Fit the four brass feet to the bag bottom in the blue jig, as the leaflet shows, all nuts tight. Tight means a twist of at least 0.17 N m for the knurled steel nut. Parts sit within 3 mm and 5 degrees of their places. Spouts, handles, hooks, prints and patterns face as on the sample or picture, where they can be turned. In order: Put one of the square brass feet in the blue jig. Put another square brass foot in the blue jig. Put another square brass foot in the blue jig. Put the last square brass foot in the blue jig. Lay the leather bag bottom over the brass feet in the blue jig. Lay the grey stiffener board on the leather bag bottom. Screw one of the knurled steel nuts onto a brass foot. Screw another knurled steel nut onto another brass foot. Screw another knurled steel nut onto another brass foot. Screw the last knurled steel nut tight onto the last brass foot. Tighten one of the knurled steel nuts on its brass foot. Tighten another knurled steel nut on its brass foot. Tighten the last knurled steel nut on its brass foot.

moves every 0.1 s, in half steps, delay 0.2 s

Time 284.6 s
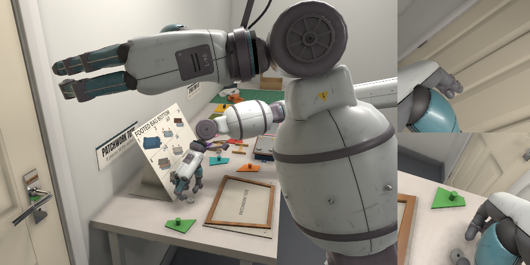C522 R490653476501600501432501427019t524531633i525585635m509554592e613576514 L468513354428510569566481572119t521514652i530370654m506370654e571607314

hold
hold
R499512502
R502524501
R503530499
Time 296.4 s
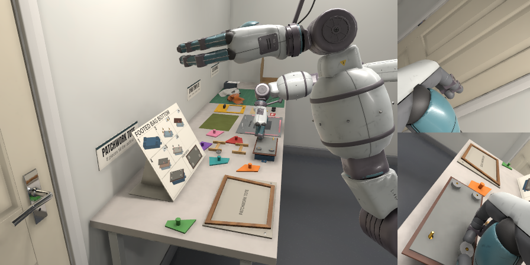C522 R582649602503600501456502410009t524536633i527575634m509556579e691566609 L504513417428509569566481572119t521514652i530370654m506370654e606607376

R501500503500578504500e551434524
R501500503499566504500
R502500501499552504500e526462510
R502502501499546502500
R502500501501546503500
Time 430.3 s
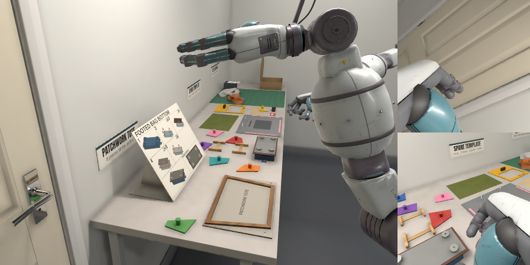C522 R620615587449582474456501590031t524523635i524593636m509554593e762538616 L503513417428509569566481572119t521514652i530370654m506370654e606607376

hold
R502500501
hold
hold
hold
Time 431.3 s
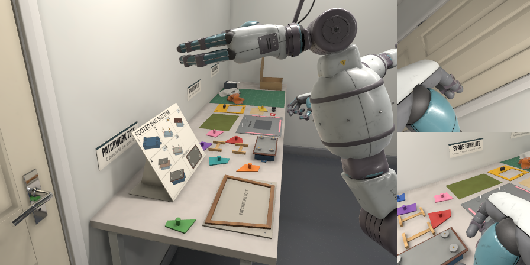C522 R620615587449582474457501590031t524523635i524593636m509554593e763538616 L503513417428509569566481572119t521514652i530370654m506370654e606607376

hold
hold
hold
hold
hold
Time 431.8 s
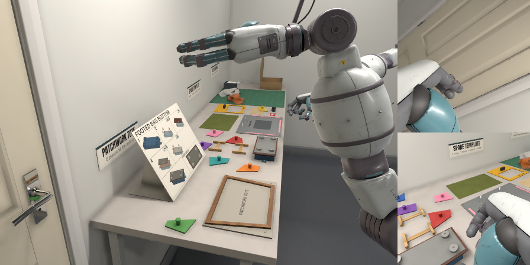C522 R620615587449582474457501590031t524523635i524593636m509554593e763538616 L503513417428509569566481572119t521514652i530370654m506370654e606607376

done
